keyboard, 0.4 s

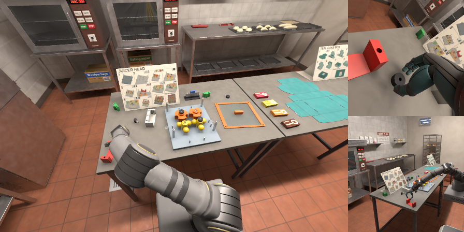R -294 684 450, 0 100 0, -37 0 93, 38, tips 13 14 104, 18 64 105, 4 64 105. Base. Head -12 47. Camera 713, 0 73 68, 100 0 0

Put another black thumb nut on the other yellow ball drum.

> f8 x12 thumb 0 4 0 index 0 -6 0 middle 0 -6 0
